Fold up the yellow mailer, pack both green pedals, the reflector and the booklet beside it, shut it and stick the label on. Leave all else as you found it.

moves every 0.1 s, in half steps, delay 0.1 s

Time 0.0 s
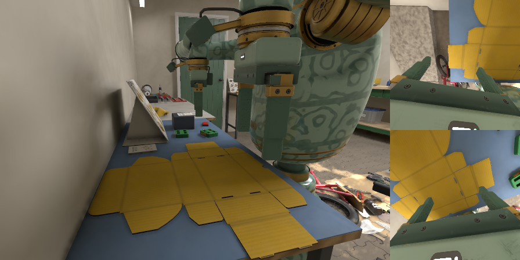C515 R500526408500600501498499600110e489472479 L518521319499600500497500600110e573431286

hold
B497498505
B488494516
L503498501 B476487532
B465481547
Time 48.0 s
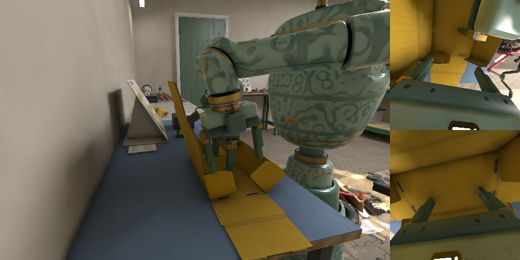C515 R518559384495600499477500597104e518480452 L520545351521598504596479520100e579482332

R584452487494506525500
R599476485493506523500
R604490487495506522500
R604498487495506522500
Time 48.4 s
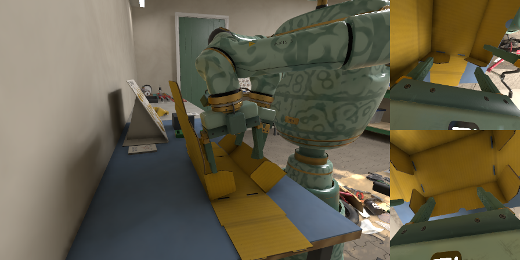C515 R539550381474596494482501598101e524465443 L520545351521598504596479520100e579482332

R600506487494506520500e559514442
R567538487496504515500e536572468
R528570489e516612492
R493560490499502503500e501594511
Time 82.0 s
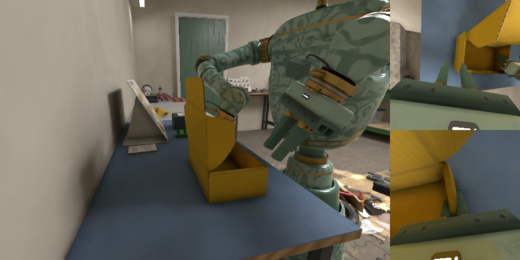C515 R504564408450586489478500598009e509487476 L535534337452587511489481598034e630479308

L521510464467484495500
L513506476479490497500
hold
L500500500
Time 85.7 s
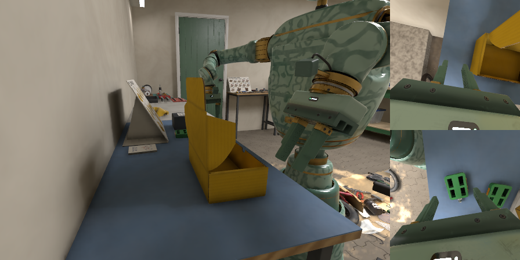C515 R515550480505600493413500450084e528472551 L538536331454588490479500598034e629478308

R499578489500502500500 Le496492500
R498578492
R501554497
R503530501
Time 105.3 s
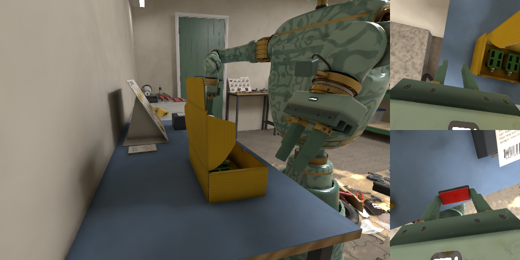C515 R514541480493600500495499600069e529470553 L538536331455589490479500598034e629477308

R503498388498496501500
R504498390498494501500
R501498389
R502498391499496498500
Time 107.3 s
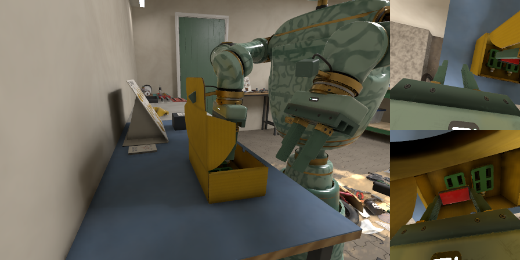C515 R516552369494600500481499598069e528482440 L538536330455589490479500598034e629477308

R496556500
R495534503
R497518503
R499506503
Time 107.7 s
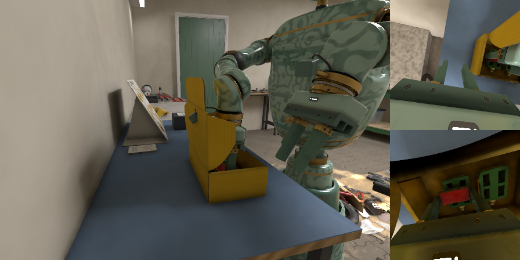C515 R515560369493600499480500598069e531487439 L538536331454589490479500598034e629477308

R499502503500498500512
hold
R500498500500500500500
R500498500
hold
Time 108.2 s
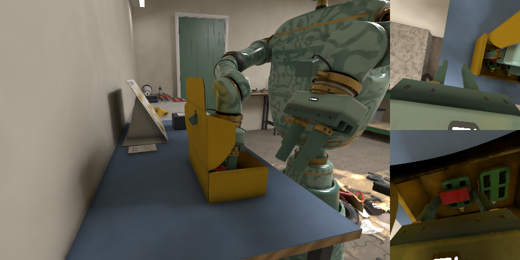C515 R515561369493600499480500598081e531487439 L538536331455589490479500598034e629477308

hold
R501456502
R500414504
R498402525499500503500
R495418551500500504500
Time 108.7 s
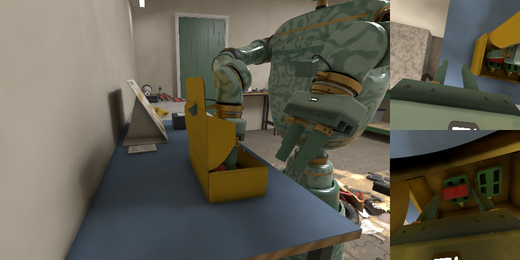C515 R515549370493600498480500598081e525480443 L538536331454588490479500598034e629477308

R490450579501500506500
R490480597501500506500e439464588
R490496606502500508500e446472593
R489498609502502508500
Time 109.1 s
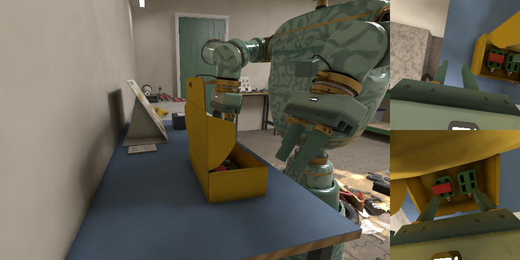C515 R513541384488599498480500598081e515473456 L538536331454589490479500598034e629477308

R489500609503500505500
R486500608503500505500
R487500610
R486500608503498501503
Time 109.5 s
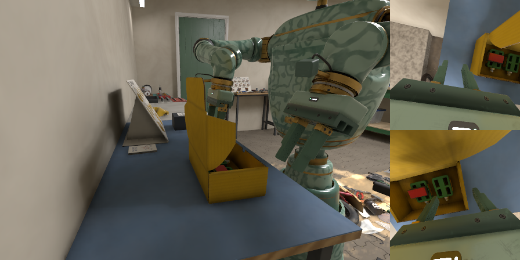C515 R511541409482598498480499598081e505469481 L538536331454588490479500598034e629477308

R486500608
R483502607504498498500
R472500601504496498500
R457500588
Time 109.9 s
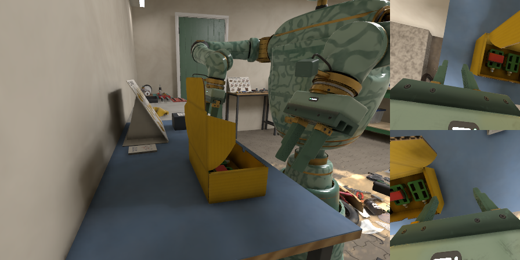C515 R508541428482598498478498598084e504468498 L538536331454588490479500598034e629477308

R431500552503496501500
R407500514503494501500
R397504488502494499500
R398508479500496500500
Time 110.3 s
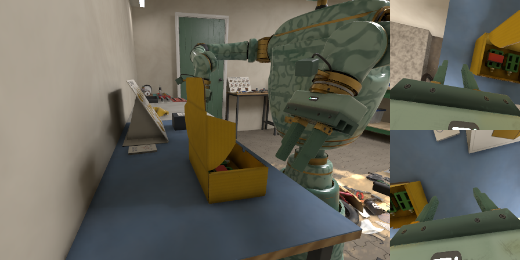C515 R494541439482598499475497597084e506469510 L538536331454588490479500598034e629477308

R399512476
R401520477
R402526475
R401530473
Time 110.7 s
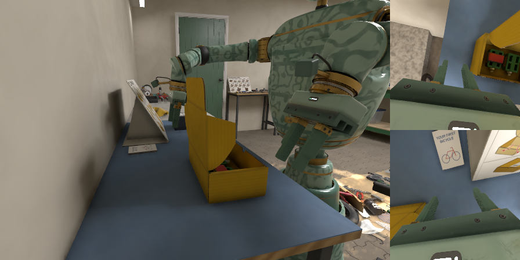C515 R472544435483599499473497596084e505473502 L538536331455588490479500598034e629477308

R401530473
R409526476
R444516484
hold
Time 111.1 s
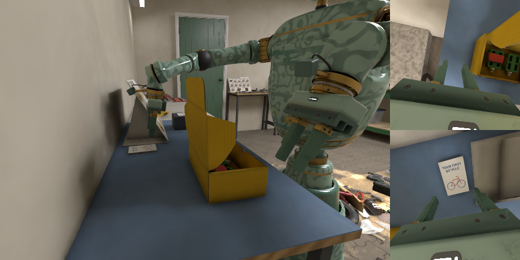C515 R452550430483599499473497596084e505480485 L538536331455589490479500598034e629477308

hold
hold
R487538501500498500500
R478574501
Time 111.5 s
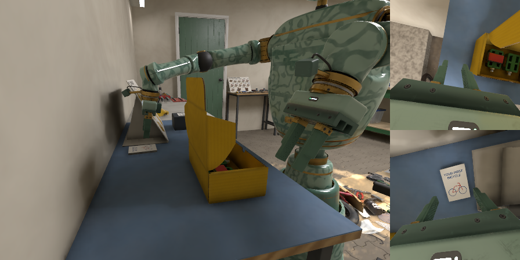C515 R449551429482598498473497596084e507483481 L538536331454588490479500598034e629477308

R484576503
R489552501
R496530500
R500518500
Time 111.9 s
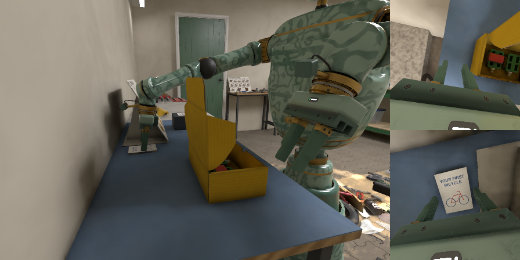C515 R446565429483599498472497596084e511490471 L538536331455589490479500598034e629477308

hold
hold
R501500502
R501500502500500500481
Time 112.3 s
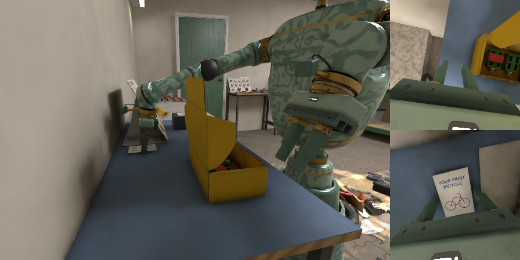C515 R446567429482598498472497596084e511491471 L538536331455589490479500598034e629477308

hold
hold
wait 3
R505474497
R513448494
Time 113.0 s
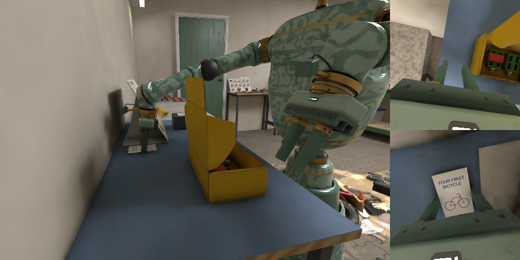C515 R446566429483598499472497596073e510490473 L538536331455589490479500598034e629477308

R529426502e470450573
R552418511500500500500
R568418519
R578426521
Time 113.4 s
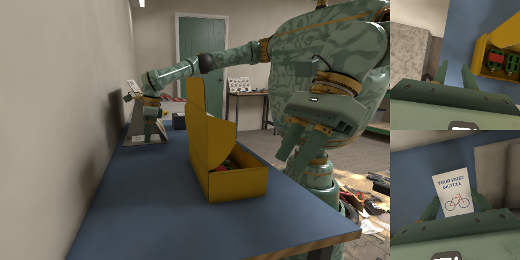C515 R453551430481598498472496596073e505479490 L538536331454589490479500598034e629477308

R591446524
R600468526
R607484526
R609490526501502497500
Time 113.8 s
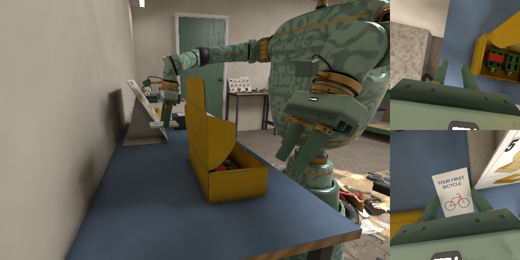C515 R470542434481598498472497596073e504473502 L538536331454589490479500598034e629477308

R608494525501504497500
R609496522502506499500
R605498508502506499500
R601500489499506498500
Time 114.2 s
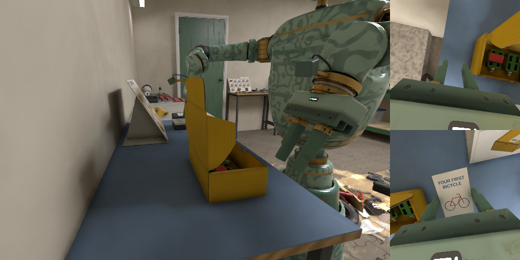C515 R495541440481598499475496597073e506470510 L538536331454589490479500598034e629477308

R574500450499504498500
R542498414502504499500
R521498393
R515498389
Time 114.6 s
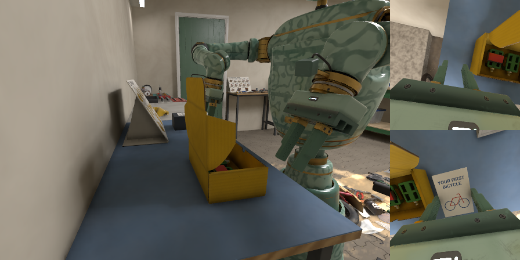C515 R508541430482598500478496597073e504469499 L538536331455589490479500598034e629477308

R514498392497502499500
R514500392
R512508393
R511520400498502501500
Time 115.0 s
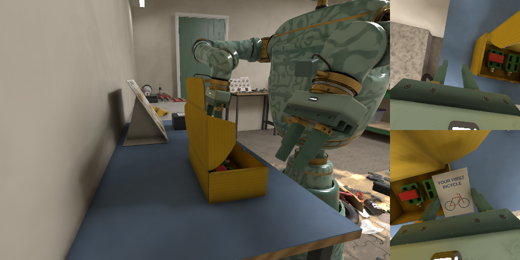C515 R510541407483599501480496598073e506469476 L538536331455589490479500598034e629477308

R506552431
R502582466
R498582490
R497558499
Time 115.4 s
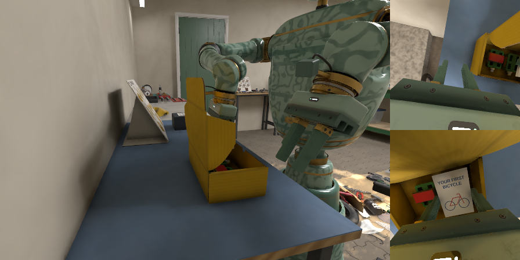C515 R512552392483599501481495598073e513478461 L538536330455589490479500598034e629477308

R501534502
R501518502
hold
R500502500498500501512
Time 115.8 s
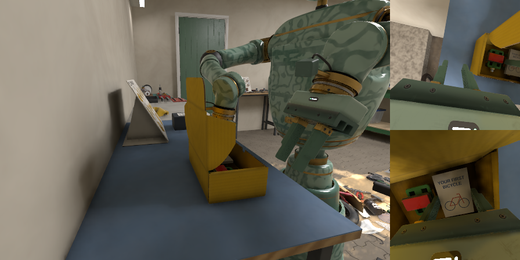C515 R511561392482598500481496598073e514484460 L538536331454589490479500598034e629477308

hold
R501500502500500500500
hold
hold
R503462501
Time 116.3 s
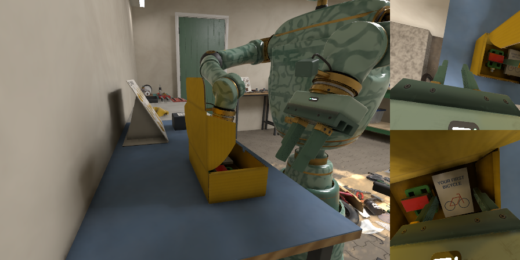C515 R511561392482598500481497598085e514484460 L538536331455589490479500598034e629477308

R503426501
R500410500
R498416505498500501500
R487440535487496506500
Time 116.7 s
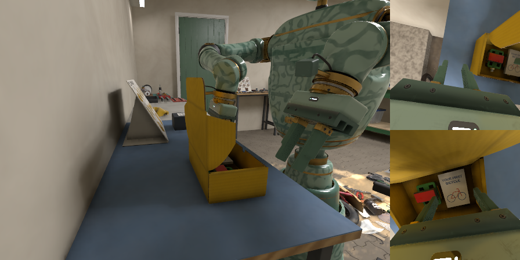C515 R511545392482598499480497598085e511474462 L538536331454588490479500598034e629477308

R477464568476492509477 L499500507
R470478587467490511500 L487506539
R472480588467492511462 L476514571
R472482586468492512500 L469522585498502501500
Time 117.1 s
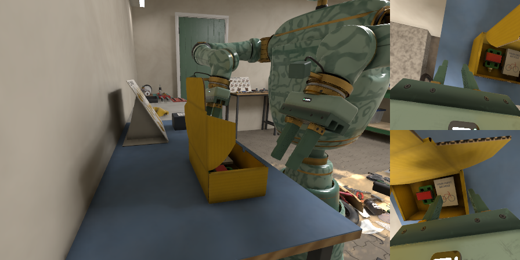C515 R507539406476595480475514596048e505472482 L536537336454588490479500598034e627478308

R470480582468490512477 L469528581
R461480573467490511500 L465544558
R450482558468490506485 L461564531
R431482532470488501500 L461580507
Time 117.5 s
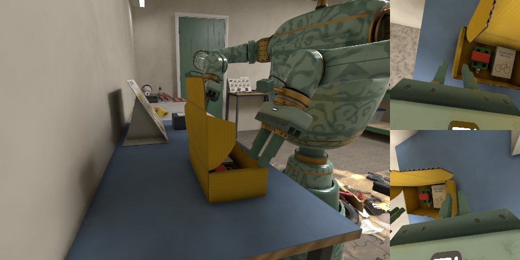C515 R499535422471585457467533588001e507476513 L529545350454588490480501598034e613484312

R416480504470486496500 L465580496500500500466
R433482469476488496500e502498504 L480550494
R464486451483492497500 L492518497
R506492460
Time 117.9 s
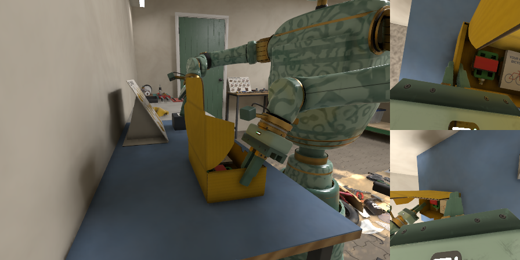C515 R485531419477575438460551576000e510477523 L523556350454588490479501598009e606491316

R537500485497500499500
R555500494
R560502492
R560500481
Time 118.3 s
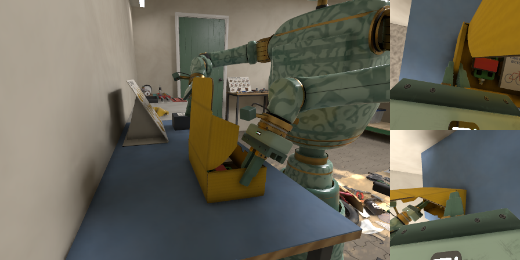C515 R493531417477574437460552575000e510479523 L523556350454588490480501598009e606491316

R557500471
R544494457
R532490445
R513490432
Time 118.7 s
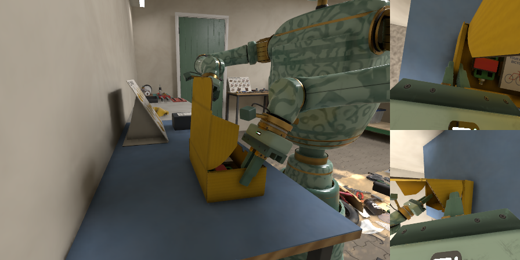C515 R503530411477574437460552576000e509481518 L523556350454588490480501598009e607491316

R496492425
R477494427e488494431
R466498436e492492440
R458504453
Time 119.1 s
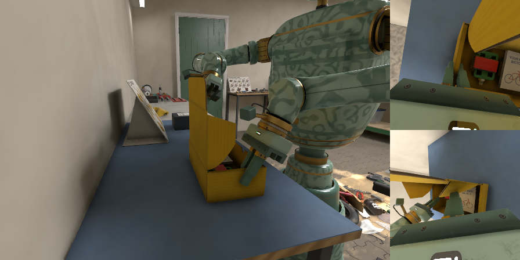C515 R501529397477574437460552576000e506481504 L523556350454588490480501598009e606491316

R459508468 L501512497502500499500
R471506485
R489502494
hold
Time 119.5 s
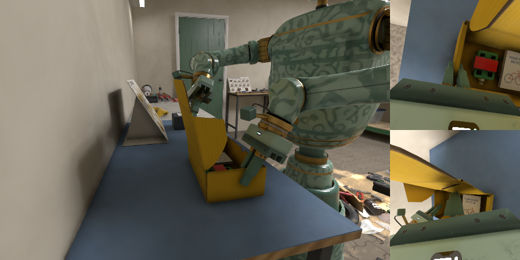C515 R494530391478574437460552576000e505481497 L523556350453588490480500598009e607492316

hold
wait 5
R539500508499500498500
R577500524500500496500 L501512497501500497525
R583504545502502495500
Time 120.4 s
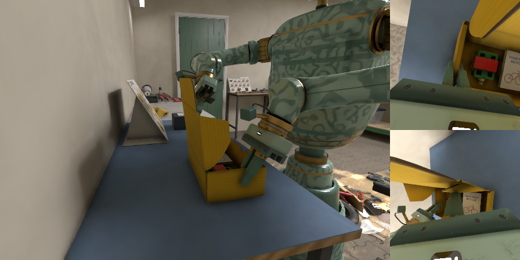C515 R502530393478574437461553575000e505482499 L523557350454588490480500598020e607492316

R565508565501502493500 L504502498499502498500
R541512583501500493500 L521460503494510501500
R517516594501498493500e518494591 L537422509488520503500
R486528579496496491500 L538408515485526505500
